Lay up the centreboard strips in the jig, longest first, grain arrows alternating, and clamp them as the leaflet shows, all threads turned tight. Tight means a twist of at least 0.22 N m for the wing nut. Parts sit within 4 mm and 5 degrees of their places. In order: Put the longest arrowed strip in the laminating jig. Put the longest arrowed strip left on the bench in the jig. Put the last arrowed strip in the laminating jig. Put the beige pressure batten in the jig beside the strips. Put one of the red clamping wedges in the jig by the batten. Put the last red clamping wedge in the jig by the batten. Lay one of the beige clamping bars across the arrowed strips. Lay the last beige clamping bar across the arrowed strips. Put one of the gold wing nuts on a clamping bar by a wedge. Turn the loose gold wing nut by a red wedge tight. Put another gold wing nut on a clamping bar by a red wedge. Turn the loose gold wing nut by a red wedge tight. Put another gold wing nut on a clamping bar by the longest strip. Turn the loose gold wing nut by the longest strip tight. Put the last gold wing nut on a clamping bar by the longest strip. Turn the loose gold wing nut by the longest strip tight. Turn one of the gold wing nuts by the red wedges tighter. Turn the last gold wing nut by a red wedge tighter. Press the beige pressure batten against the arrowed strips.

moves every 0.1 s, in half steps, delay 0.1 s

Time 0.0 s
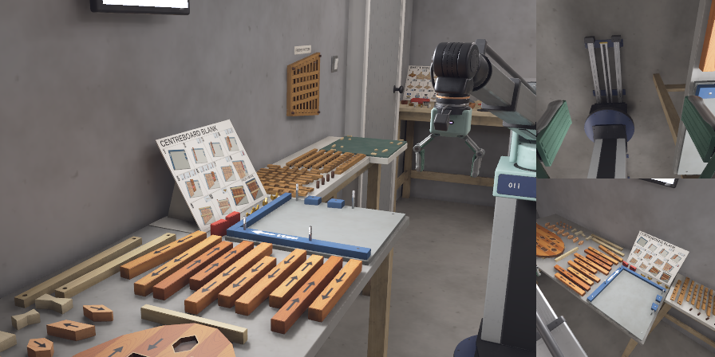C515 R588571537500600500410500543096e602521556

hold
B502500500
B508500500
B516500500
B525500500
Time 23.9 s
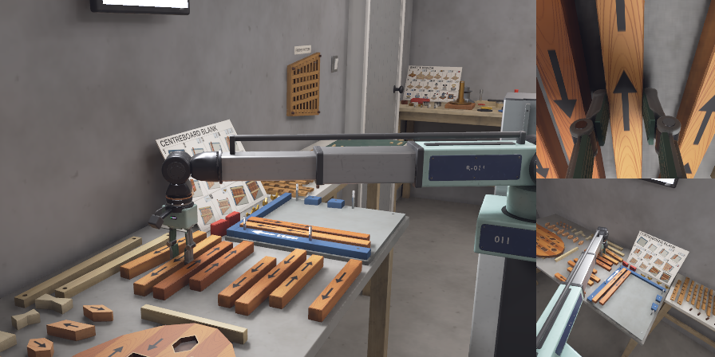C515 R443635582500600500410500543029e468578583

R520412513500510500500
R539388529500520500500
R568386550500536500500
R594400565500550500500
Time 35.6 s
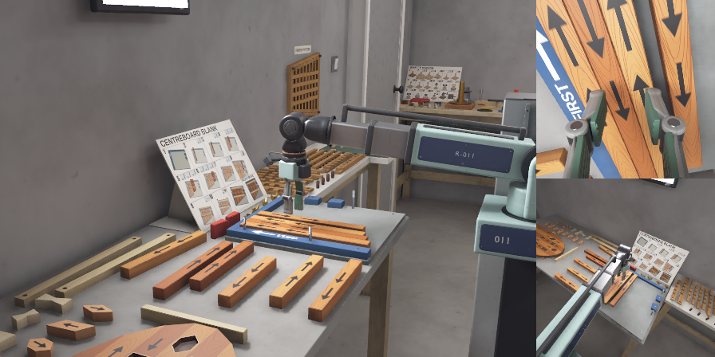C515 R509619630500600500571500570035e533564623

R390490391499568502500
R389494393499568502500
R389498393499570502500
R389500393499570502500
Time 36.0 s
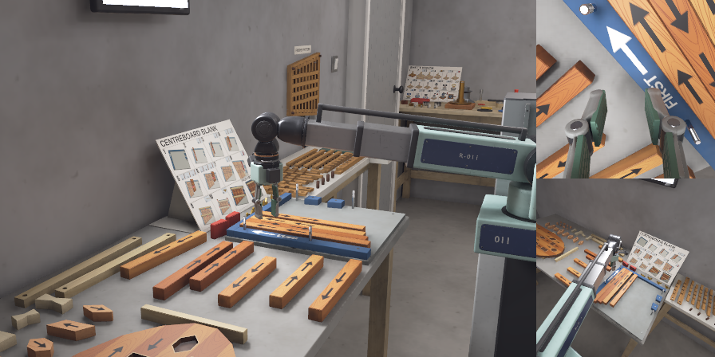C515 R490617611500600500593500537035e515563608

R390504391499570502500
R390506391499568502500
R390510391500568500500
R390514394500568500500
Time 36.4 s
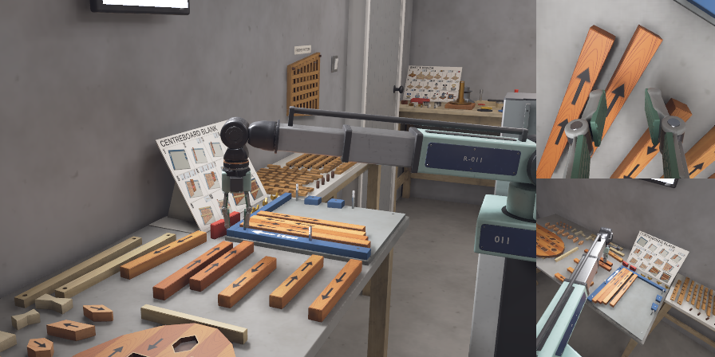C515 R472618592500600500600500497035e497563592

R397524399500564500500
R406534409499558502500
R432542432499544502500
R455544456499528502500
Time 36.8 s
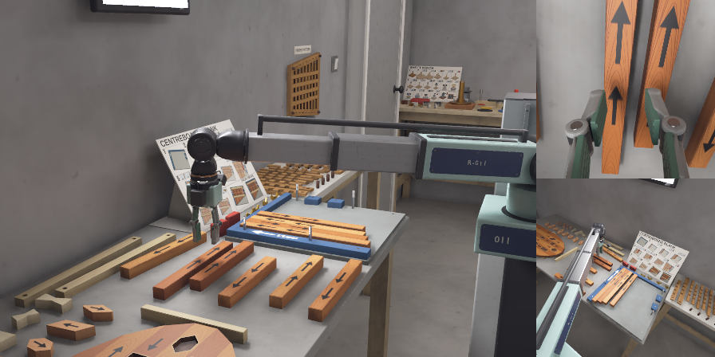C515 R456623577500600501593500463035e480568578

R481532479499514502500
R492516491
hold
hold
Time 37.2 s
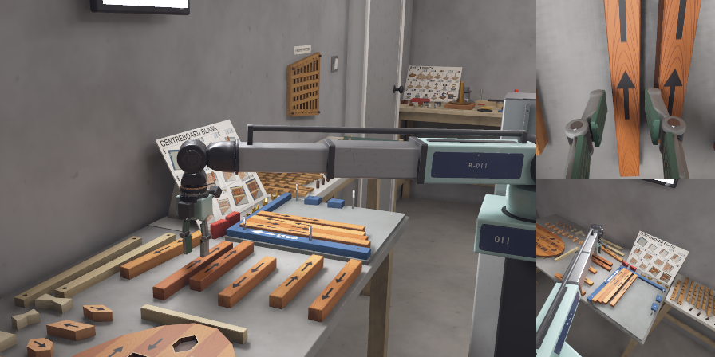C515 R453627574500600500590500457035e478571576

hold
R500518500
R502534501
R502546501
R500544500
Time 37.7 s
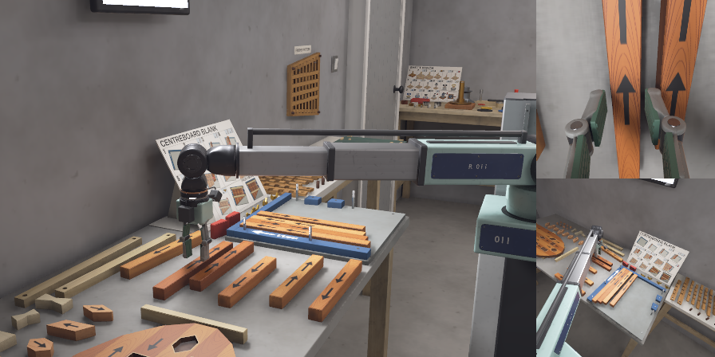C515 R453632574500600500591500458035e478575576

R500530500
hold
R500506500
hold
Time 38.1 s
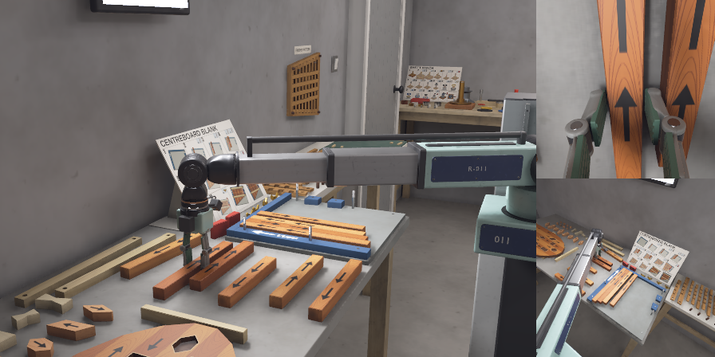C515 R453636574500600500591500458036e478579576

hold
R500500500500500500483
hold
hold
hold
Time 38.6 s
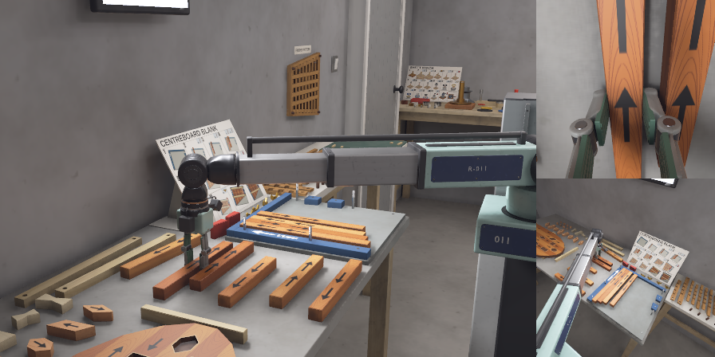C515 R453636574500600500591500458029e478579576

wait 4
R500478500
R503452503
R513416516500492500500
R531392532500484500500
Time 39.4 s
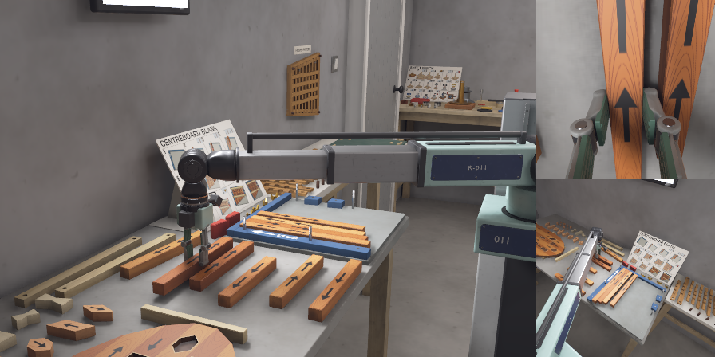C515 R454629575500600500591500459029e479573576

R553388555500470500500
R572400576500458500500
R588426594500448500500
R598446605501444498500
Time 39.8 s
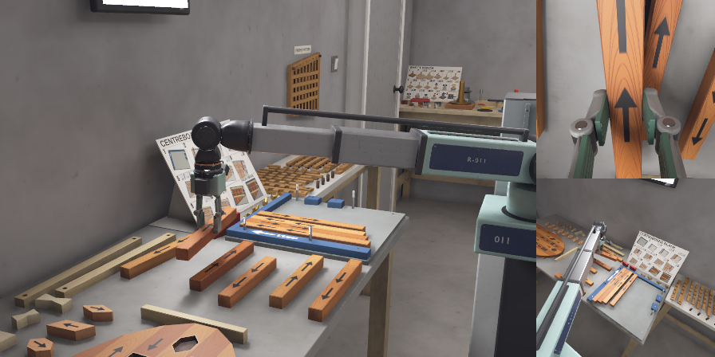C515 R464612586499600500598501479029e489558587

R604464610501440498500
R607476612501440498500
R607488612500438500500
R606494614500438500500
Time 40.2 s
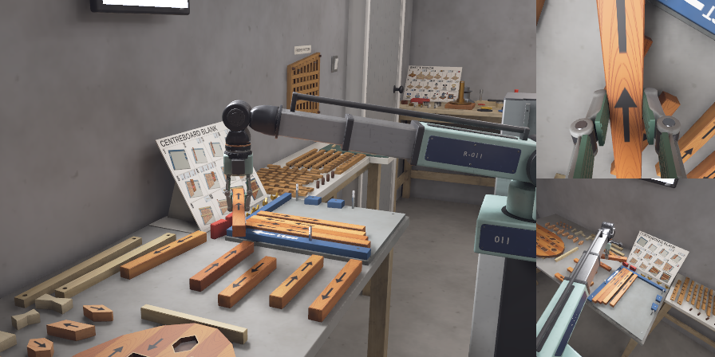C515 R482607605499600500599501515029e507554603

R606498614501438498500
R608500615501438498500
R609502613501438498500
R609506613500436500500
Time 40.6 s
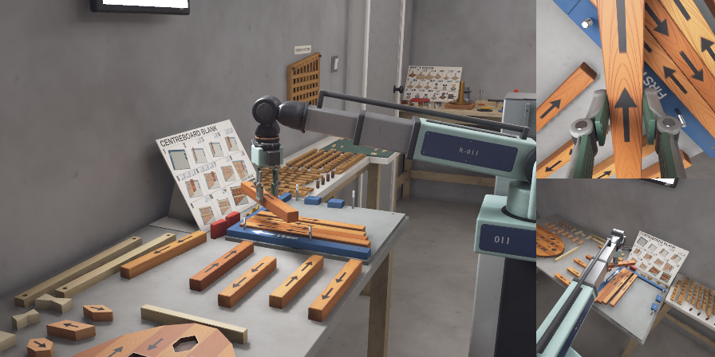C515 R500607625500600499587500549029e524554620

R607514612500438500500
R605524612503438500500
R601542607503440500500
R595560602503444500500
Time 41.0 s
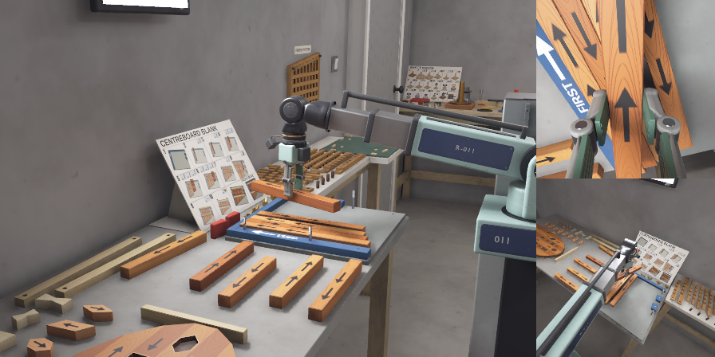C515 R518611644500600500563501577029e541558635

R579584584501454498500
R559600563501466498500
R535596536501480498500
R516576515500490500500
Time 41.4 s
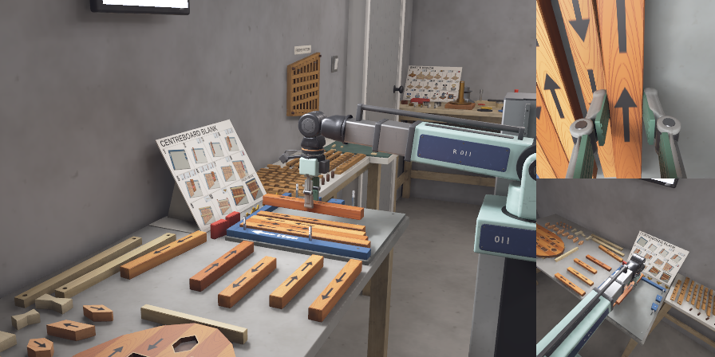C515 R529627656500600500544500590029e552571645

R500546497
R488522486
R485508480
R485502480
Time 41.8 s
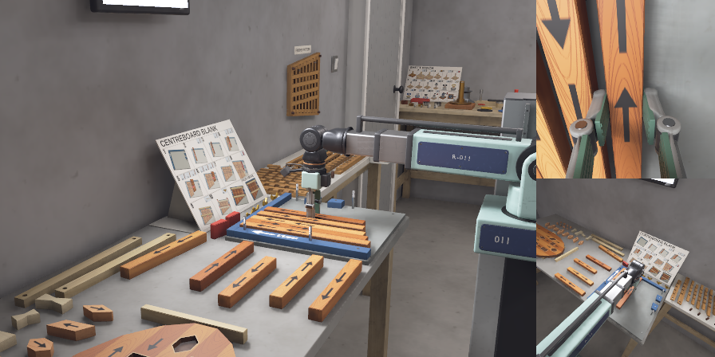C515 R529633655500600500543500590029e551576644

R488502486
hold
hold
hold
